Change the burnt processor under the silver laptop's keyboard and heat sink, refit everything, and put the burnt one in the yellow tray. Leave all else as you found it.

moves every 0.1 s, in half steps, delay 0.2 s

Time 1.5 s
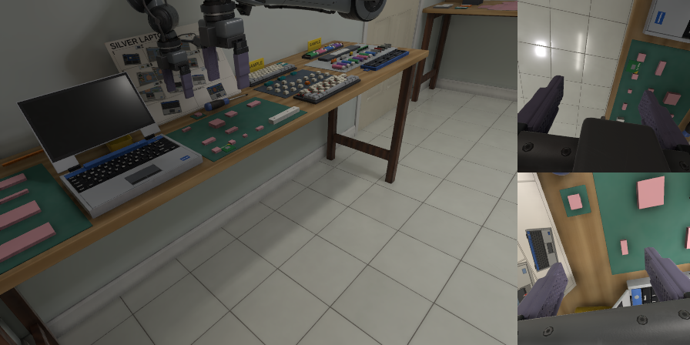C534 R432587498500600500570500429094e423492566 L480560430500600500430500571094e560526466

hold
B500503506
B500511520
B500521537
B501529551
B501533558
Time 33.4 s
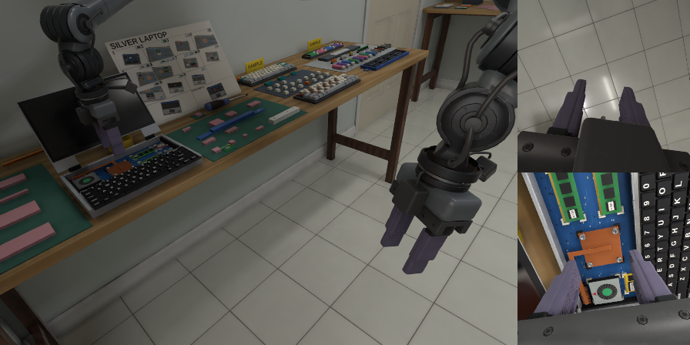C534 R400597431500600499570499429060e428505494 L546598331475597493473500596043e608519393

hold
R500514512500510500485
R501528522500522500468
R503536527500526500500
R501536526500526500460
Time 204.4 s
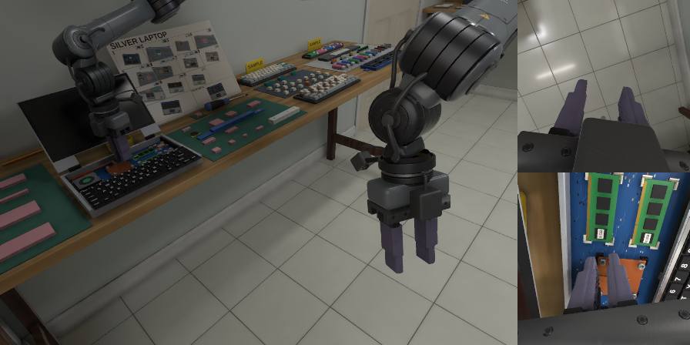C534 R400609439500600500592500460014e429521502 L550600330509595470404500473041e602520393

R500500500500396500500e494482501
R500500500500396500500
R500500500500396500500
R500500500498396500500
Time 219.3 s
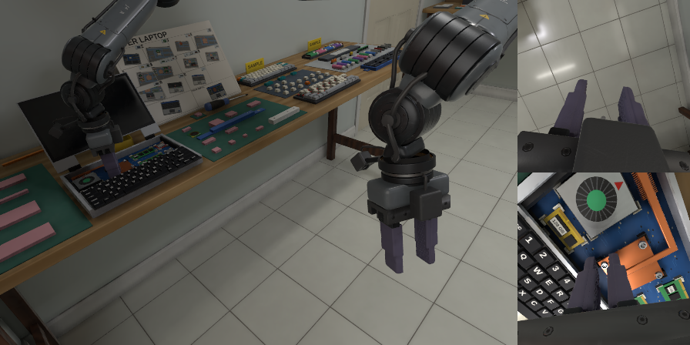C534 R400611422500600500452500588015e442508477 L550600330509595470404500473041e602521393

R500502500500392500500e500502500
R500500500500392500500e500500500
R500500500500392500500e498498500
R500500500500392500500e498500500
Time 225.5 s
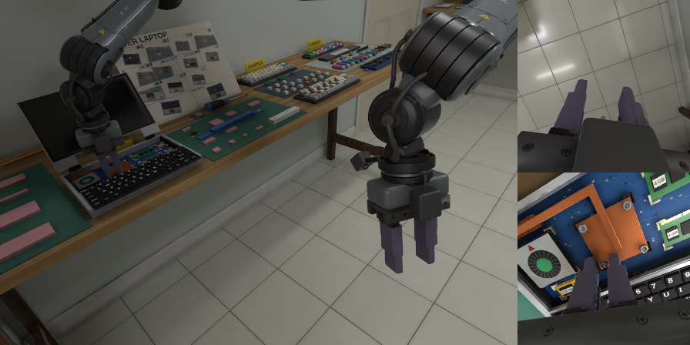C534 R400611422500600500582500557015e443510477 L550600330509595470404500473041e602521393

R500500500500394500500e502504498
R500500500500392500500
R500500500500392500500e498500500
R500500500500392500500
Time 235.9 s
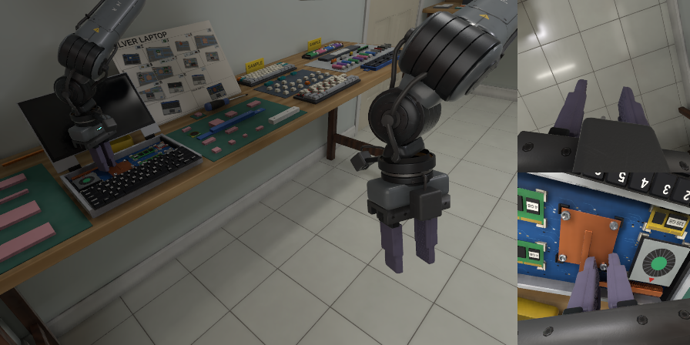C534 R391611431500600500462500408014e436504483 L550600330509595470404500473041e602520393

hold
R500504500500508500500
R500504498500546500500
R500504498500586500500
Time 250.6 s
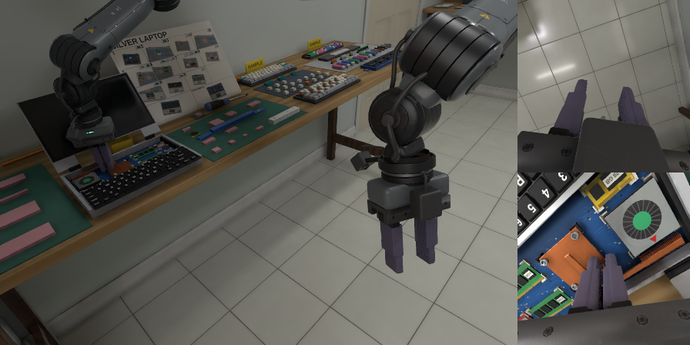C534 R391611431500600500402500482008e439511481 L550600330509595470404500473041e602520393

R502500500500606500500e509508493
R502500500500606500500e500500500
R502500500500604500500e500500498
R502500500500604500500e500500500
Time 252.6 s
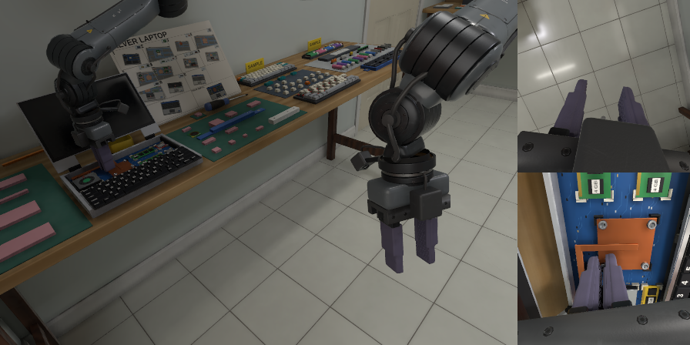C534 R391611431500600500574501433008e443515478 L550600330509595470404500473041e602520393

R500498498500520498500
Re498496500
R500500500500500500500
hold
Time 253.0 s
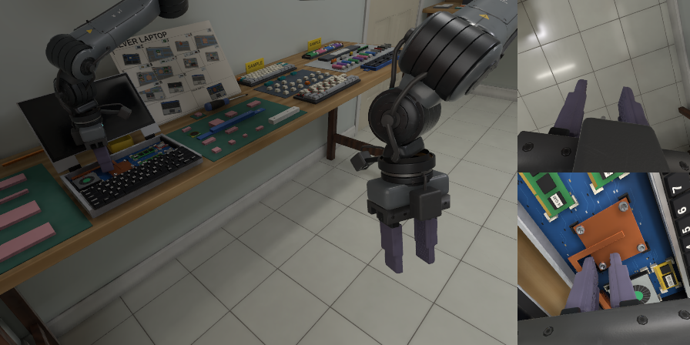C534 R392611430500600500545500411018e444515478 L550600330509595470404500473041e602521393

R500500500500496500500
R502498500500482500500
R500494500500464500500e493494505
R498494502500434500500e500498500
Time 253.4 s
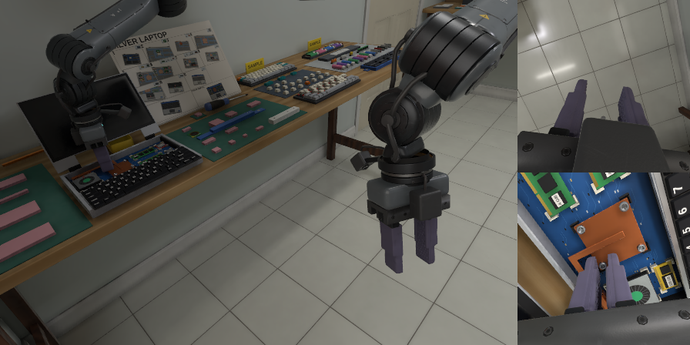C534 R392611430500600500548500412013e443514478 L550600330509595470404500473041e602521393

R502498500500406500500e500500500
R500500500500396500500e500500500
R500502502500394500500e500502500
R500500500500392500500e498498502
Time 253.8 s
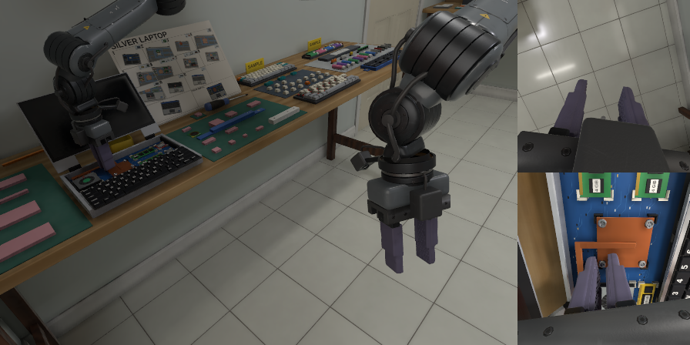C534 R392610430500600500588500452013e442514479 L550600330509595470404500473041e602520393

R500500500500392500500
R500500500500392500500
R498500500500394500500
R500500500500394500500
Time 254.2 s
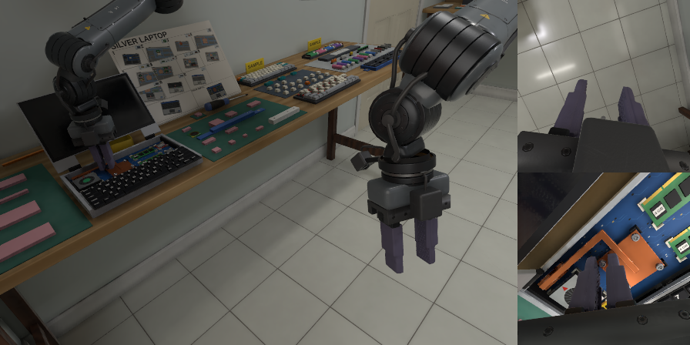C534 R392610431500600500595500532013e440512480 L550600330509595470404500473041e602520393

R502498498500392500500
R500500500500392500500e493488505
R498500500500394500500e500496502
R500500500500394500500e500498502
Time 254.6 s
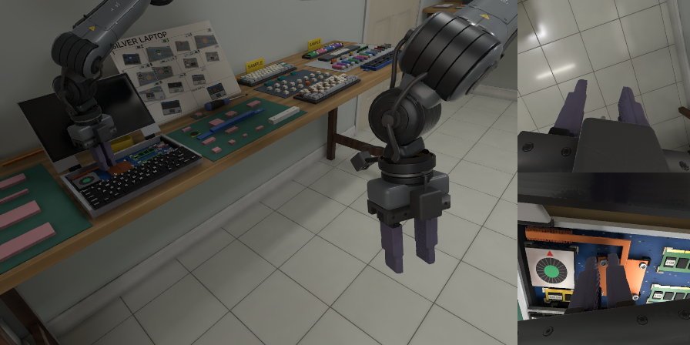C534 R392610431500600500540500592013e437508482 L550600330509595470404500473041e602520393

R500500500498394500500e496502501
R500500500500392500500e500502502
R498500500500392500500e502500498
R500500498500394500500e502500500
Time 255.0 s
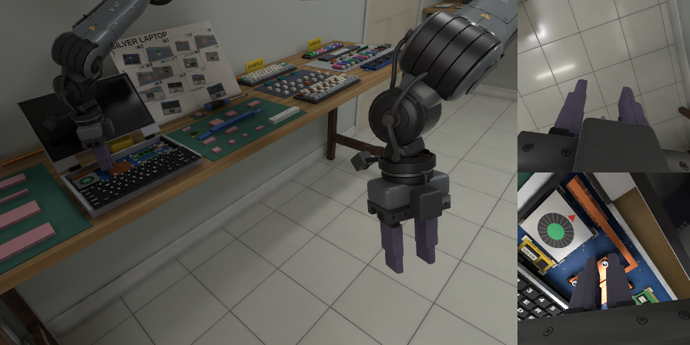C534 R391610431500600500460500592013e436507483 L550600330509595470404500473041e602520393

R500500500500394500500e500500502
R500500502500392500500e498500502
R500500502500392500500e498498502
R500500500500394500500e500500500
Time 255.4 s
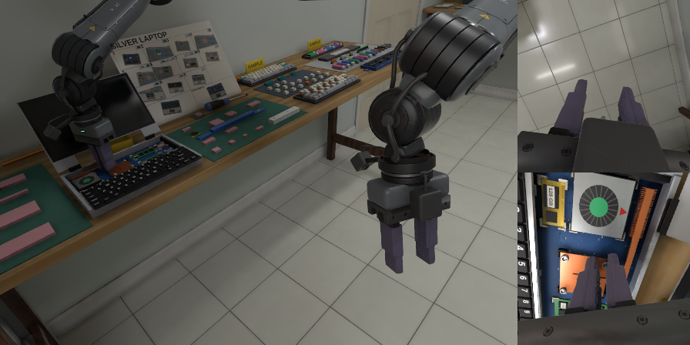C534 R392610431500600500405500532013e437507482 L550600330509595470404500473041e602521393

R500500498500392500500e500500498
R500500500500392500500e500500500
R500500500500398500500
R500504500500422500500
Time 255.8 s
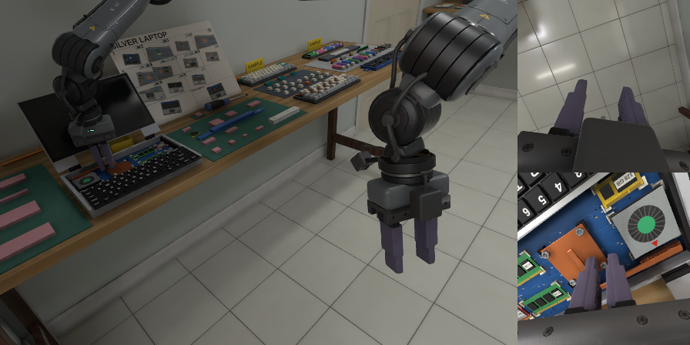C534 R392610431500600500412500452013e436507483 L550600330509595470404500473041e602521393

R500506500500450500500
R500504500500476500500
hold
hold
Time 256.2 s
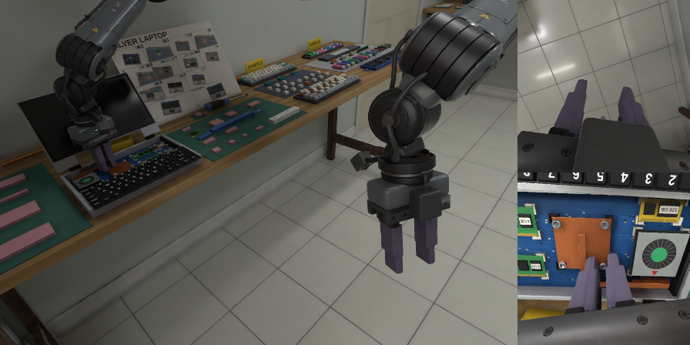C534 R391611431500600500447500415013e436506483 L550600330509595470404500473041e602520393

R500500500500500500487
hold
hold
hold
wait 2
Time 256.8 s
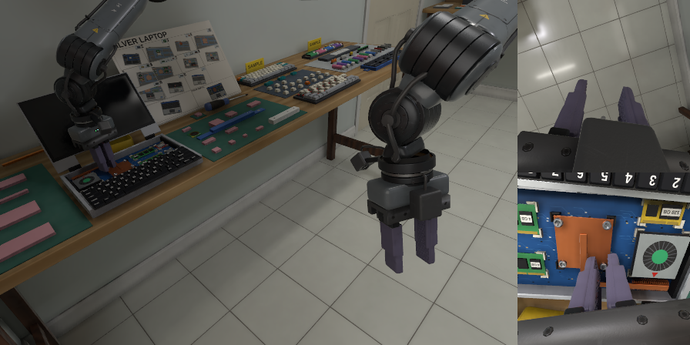C534 R391611431500600500448500414010e436506483 L550600330509595470404500473041e602520393

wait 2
R500500500500546500500
R500500500500590500500
R500500500500604500500
R500500500500604500500
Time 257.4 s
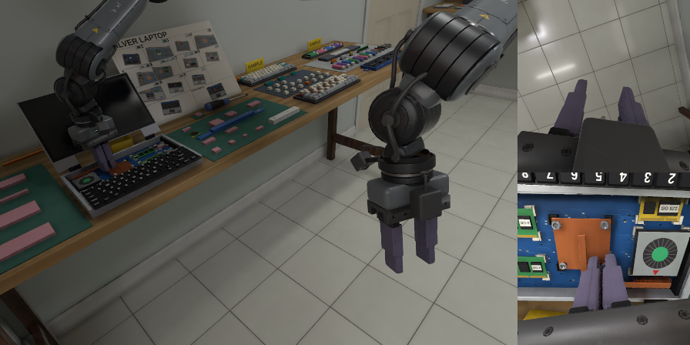C534 R392611431500600500436500423007e436507482 L550600330509595470404500473041e602520393

R500500500500604500500
R500500500500604500500e525526481
R502500500500604500500
R502500500500604500500e511510491
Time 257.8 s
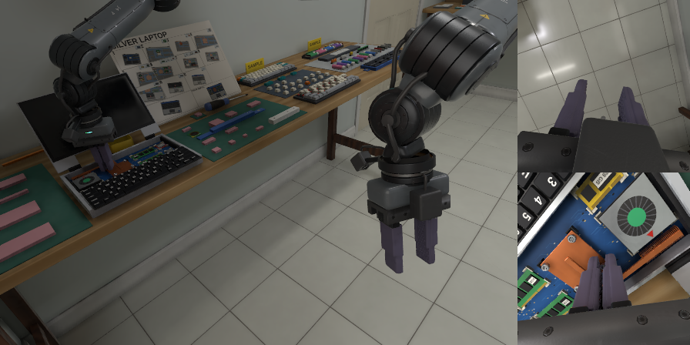C534 R391611431500600500400500492007e440512480 L550600330509595470404500473041e602520393

R502500500500604500500e500500500
R502500500500604500500e498498502
R502500500500606500500e500498500
R502500500500606500500e500500500
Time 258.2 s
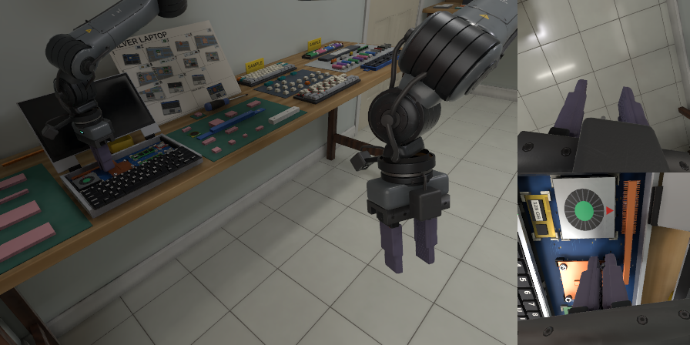C534 R391611431500600500426500567007e443515478 L550600330509595470404500473041e602521393

R502500498500604500500e500500500
R504500499500604498500e500498500
R504500499500604498500e500498500
R502500498500604500500e500500500
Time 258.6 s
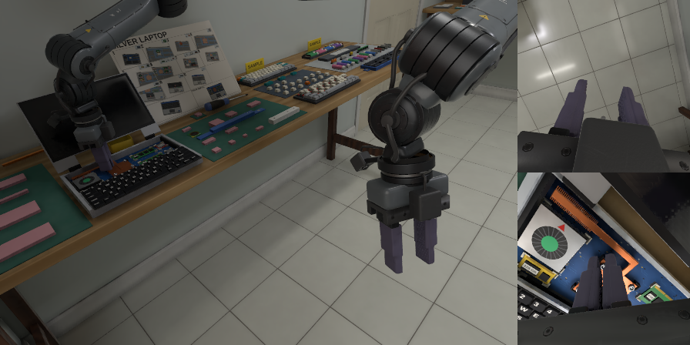C534 R391611431499600500497500600007e443515478 L550600330509595470404500473041e602521393

R502500498500606500500e500500500
R502500498498606500500e502502502
R502500498498606500500e500502500
R500500498500606500500e500498500
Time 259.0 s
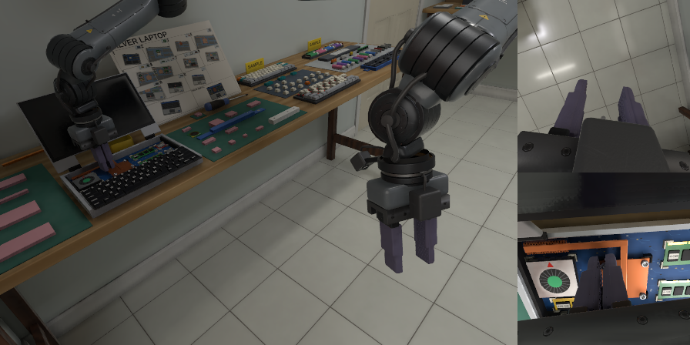C534 R391611431500600500570500571007e443515478 L550600330509595470404500473041e602521393

R500500500500606498500e500498500
R502500500500606500500e500500500
R502500502500606500500e500502500
R502500500500606498500e502500500
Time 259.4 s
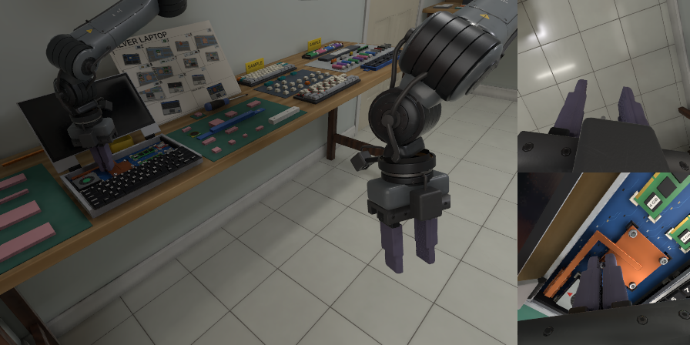C534 R391611430500600500600500498007e443515478 L550600330509595470404500473041e602520393

R502500500500606498500e500498500
R502500498500598500510e500500500
R502500498500562500507
R502500498500522500500
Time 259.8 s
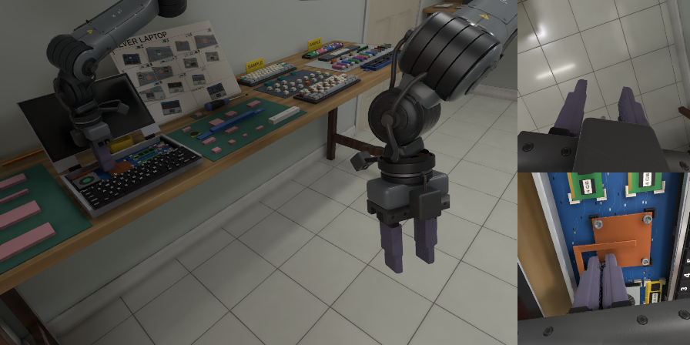C534 R391611431500600500568500427007e443515478 L550600330509595470404500473041e602520393

hold
hold
hold
R498498502500498500500
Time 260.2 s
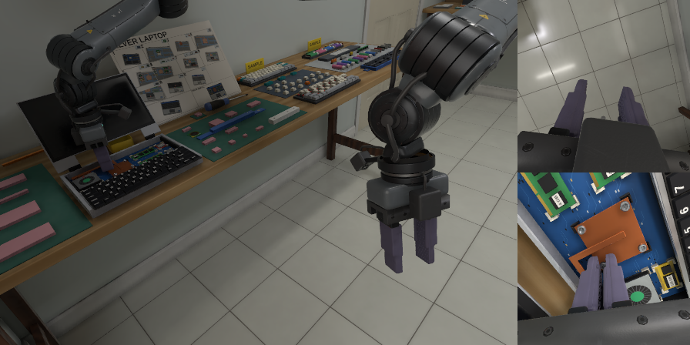C534 R391611431500600500545500411015e443515478 L550600330509595470404500473041e602521393

R498490502500484500500
R500484500500472500500
R500488500500480500500
R500496500500492500500
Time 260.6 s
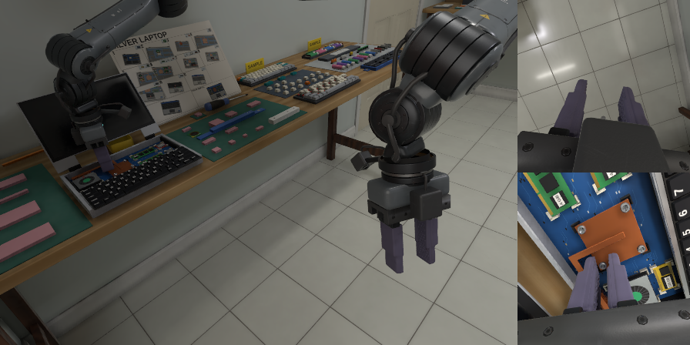C534 R392610431500600500550500413014e442514478 L550600330509595470404500473041e602521393

R500500500
hold
R500500500500494500500
R500500500500456500500
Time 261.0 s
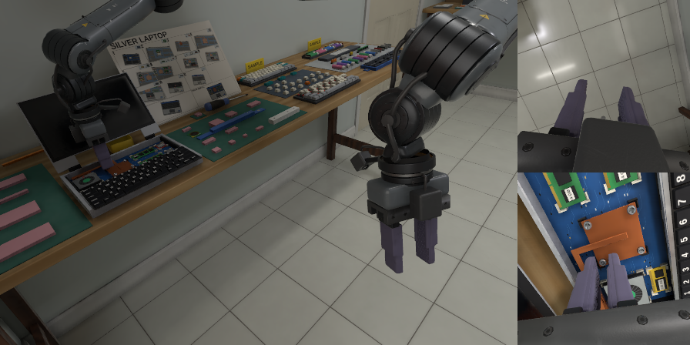C534 R392609431500600500558500419014e440512480 L550600330509595470404500473041e602521393

R500500500500416500500
R500500500500400500500
R500500500500396500500
R500500500500396500500
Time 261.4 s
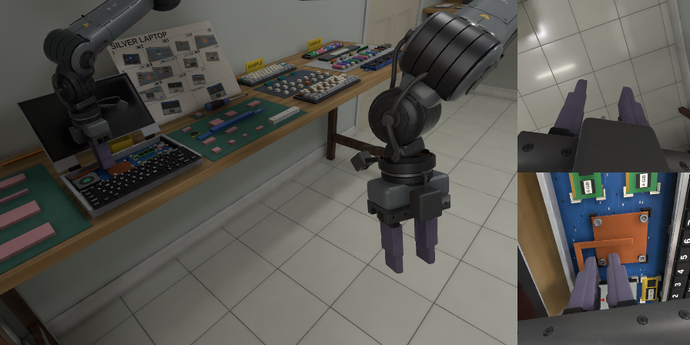C534 R391609431500600500582500442014e438510481 L550600330509595470404500473041e602521393

R500500502500396500500
R500500500500396500500e498494502
R500500500500396500500e500504498
R500500498500396500500
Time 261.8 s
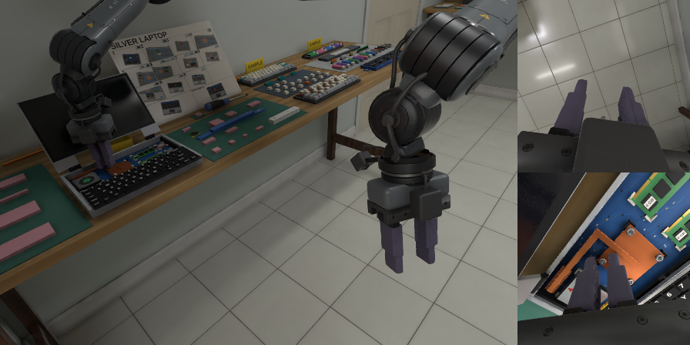C534 R392609431500600500598500519014e436506483 L550600330509595470404500473041e602521393

R500500500500396500500e498500498
R500500500500396500500e502506498
R500502500500396500500
R500500500500396500500e500500500
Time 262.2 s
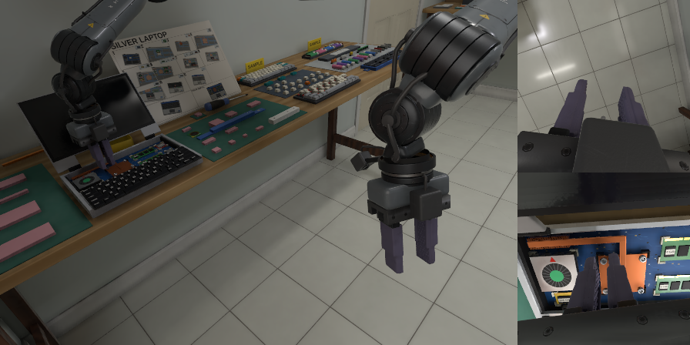C534 R391609431500600500554500584014e436506483 L550600330509595470404500473041e602521393

R500498500500396500500
R500500500500396500500e500502500
R500500500500396500500e500506498
R500502500500396500500e500504498
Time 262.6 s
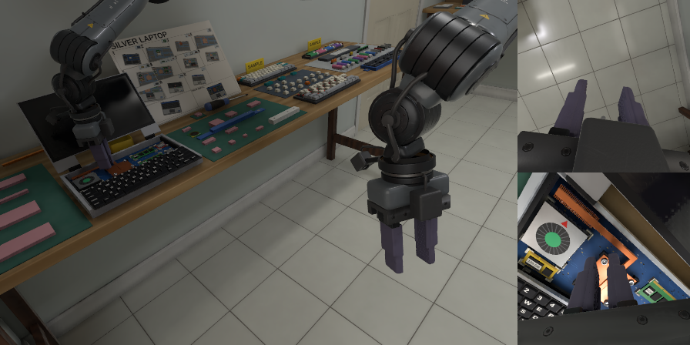C534 R392609431500600500478500597014e436506483 L550600330509595470404500473041e602520393

R500500500500394500500e500500500
R500498500500394500500e500498500
R500500500500396500500e500498500
R500500500500396500500e500500500
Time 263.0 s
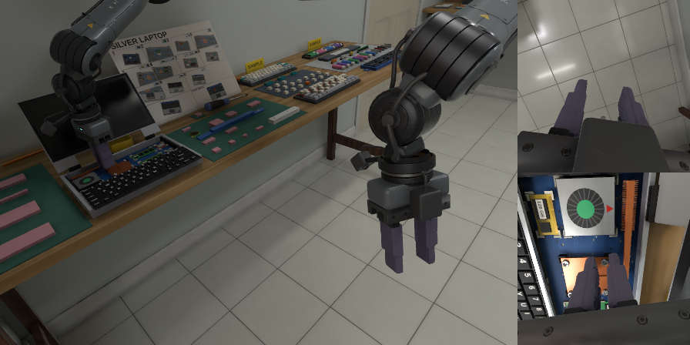C534 R391609431500600500414500551014e436507483 L550600330509595470404500473041e602521393

R502500500500396500500e498502500
R500500500500396500500
R502500500500400500500e496494501
R520500499500424500500
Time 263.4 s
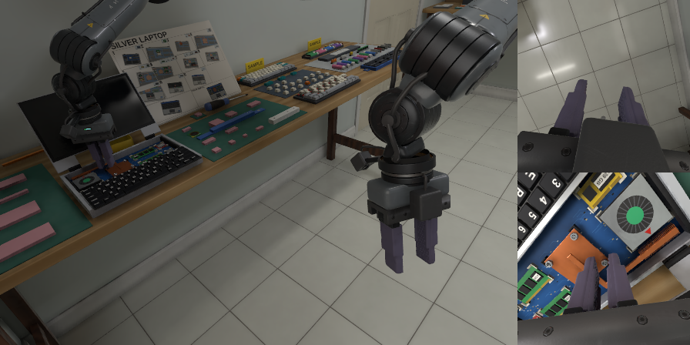C534 R392609431500600500404500474014e436506483 L550600330509595470404500473041e602520393

R542502499500450500500
R550500500500460500500
R550498500500462500500
R547498498500464500500
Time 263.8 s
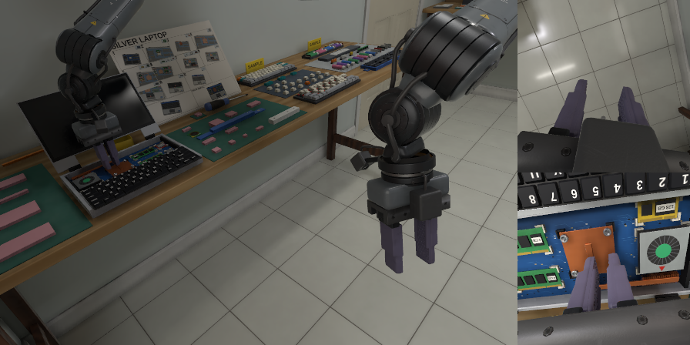C534 R396609430500600500435500424014e433503486 L550600330509595470404500473041e602520393

R540500499500470498500
R528500500500480498500
R514500500500490500500
hold
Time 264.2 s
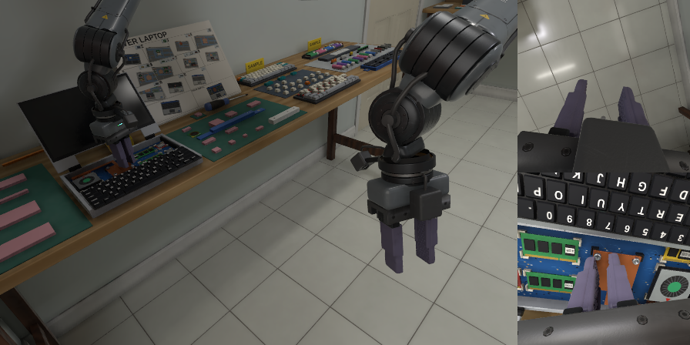C534 R407609430500600500458500409014e430498489 L550600330509595470404500473041e602520393

hold
R500500500
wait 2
R500510500
R500516500500500500486
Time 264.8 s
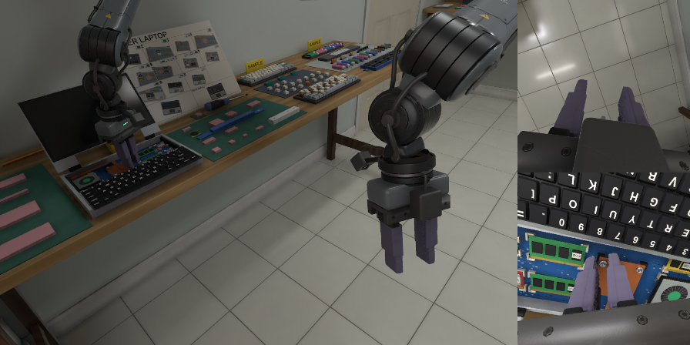C534 R408609430500600500462500407014e430497489 L550600330509595470404500473041e602520393

R502512500
hold
hold
hold
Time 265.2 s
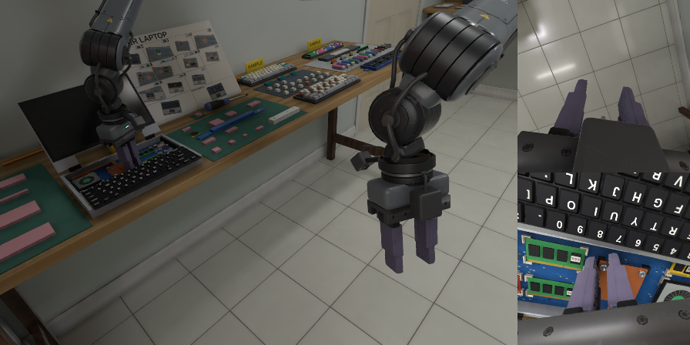C534 R409611430500600500462500407013e431498489 L550600330509595470404500473041e602520393

hold
R498500500500508500500
R498500500500546500500
R498500500500586500500
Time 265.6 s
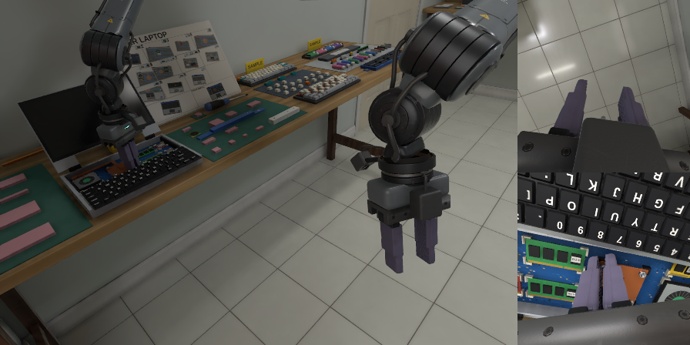C534 R409611430500600500461500408008e431498489 L550600330509595470404500473041e602520393

R498500500500604500500
R500500500500608500500
R500500502500610500500
R500500502500608500500
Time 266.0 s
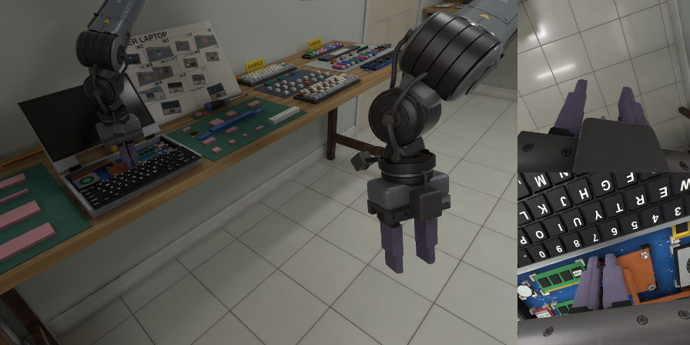C534 R409611430500600500413500450008e430502490 L550600330509595470404500473041e602520393

R502500502500608500500
R502500502500608500500
R502500502500608498500
R504500502500608498500
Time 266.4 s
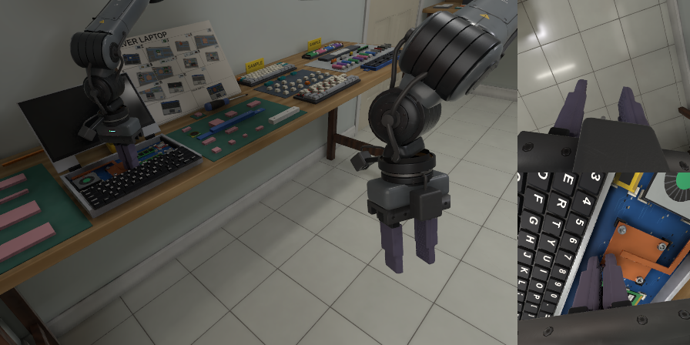C534 R408611430499600500405499531008e430507492 L550600330509595470404500473041e602520393

R504500501500608498500
R504500501500606498500
R506500501500606498500
R506498501500608498500
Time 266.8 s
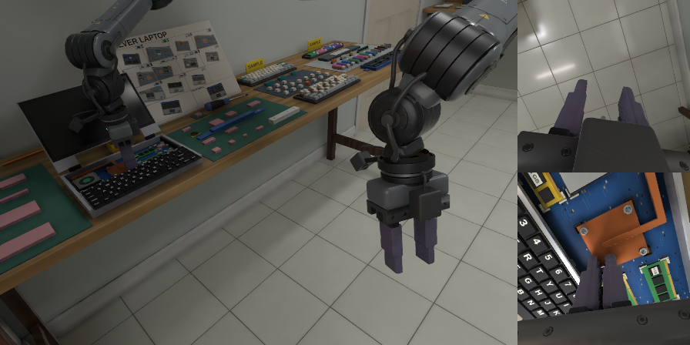C534 R408611430500600500460500591008e430512494 L550600330509595470404500473041e602520393

R506498499500608498500
R506498499500608498500
R504498497500608500500
R504498497500608500500e504508501
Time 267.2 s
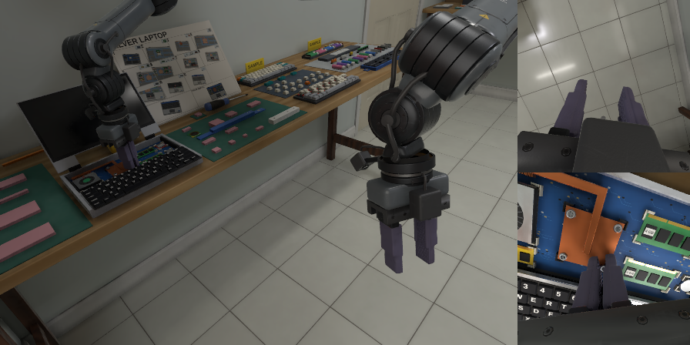C534 R408611431500600500541500591008e431516495 L550600330509595470404500473041e602520393

R504498497498606498500
R504498497498608498500
R503498494500608500500
R503498494500608500500
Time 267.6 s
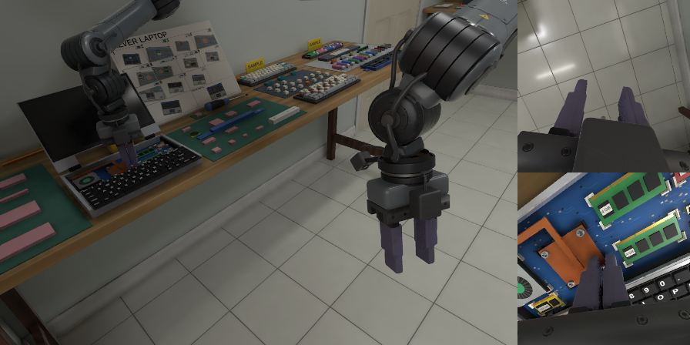C534 R408611431500600500595500532008e432519495 L550600330509595470404500473041e602520393

R503498494498608500500
R501498494498608500500
R501498496498608500500
R501498496498600500510
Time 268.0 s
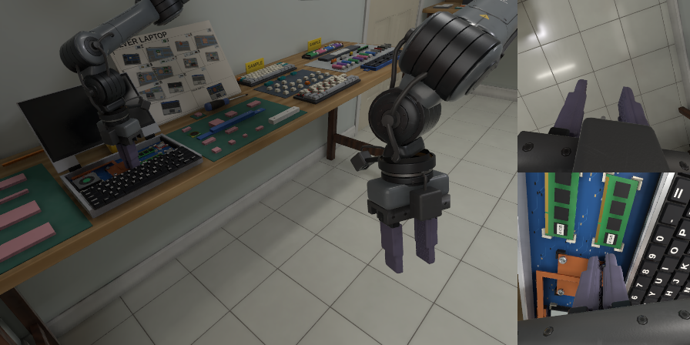C534 R408611431500600501587500451008e433522496 L550600330509595470404500473041e602520393

R501498496500560500508
R499498496500520500500
hold
R500500500500494500500
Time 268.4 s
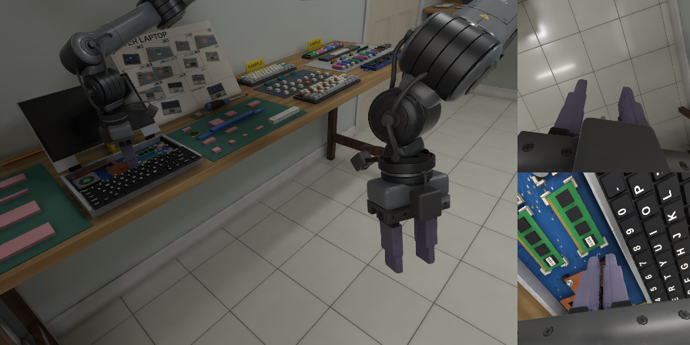C534 R409611431500600501546500411010e434525496 L550600330509595470404500473041e602520393

R500502502500456500500
R500500502500414500500
R500500500500398500500
R500500500500394500500e492482501
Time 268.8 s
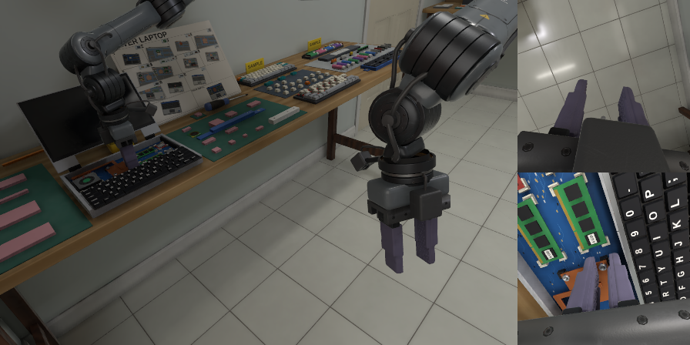C534 R408611431500600500565500424016e434524495 L550600330509595470404500473041e602520393

R500500500500394500500
R500500500500396500500
R500500500500396500500
R500500500500396500500
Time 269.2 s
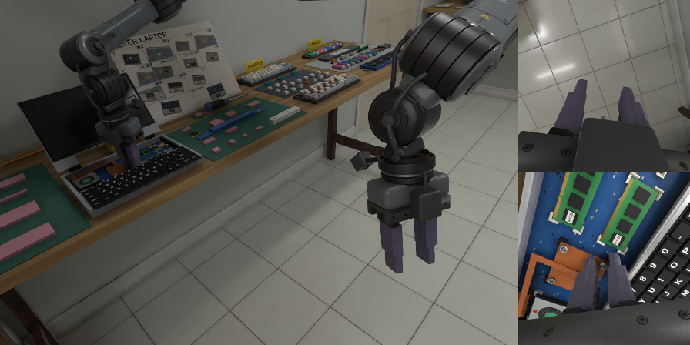C534 R408611431500600500600500495016e432521495 L550600330509595470404500473041e602521393

R500498500500396500500
R500500500500394500500
R500500500500394500500
R500500500500396500500
